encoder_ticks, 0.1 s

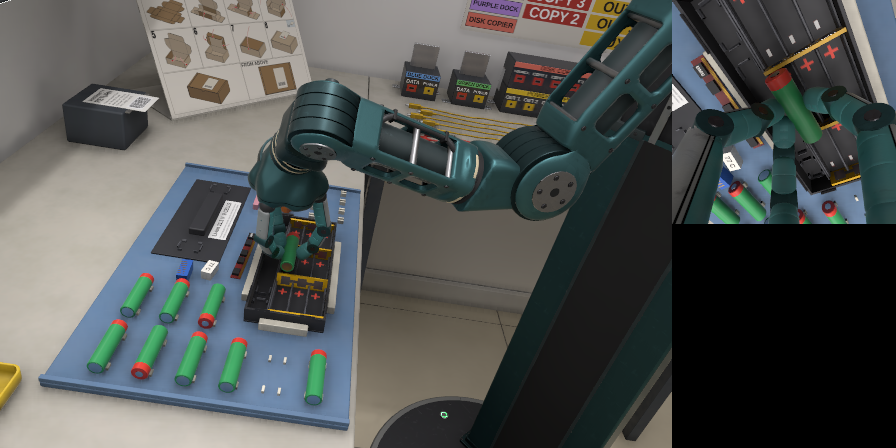R joints 28 19 90 -45 -95 -116, 404 -276 870, -8 -8 -99, 21 97 -10, 13, tips 0 -9 153, 23 13 155, -8 4 152. Torso joints 720. Base. Camera 769 194 1296, -59 -60 -54, -77 62 14
2364,2263,3067,1539,972,724,13,0,-9,153,23,13,155,-8,4,152,720,0,0,2048

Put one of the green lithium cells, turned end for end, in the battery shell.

2361,2262,3063,1539,974,730,0,0,-8,153,14,8,152,-6,3,151,720,0,0,2048
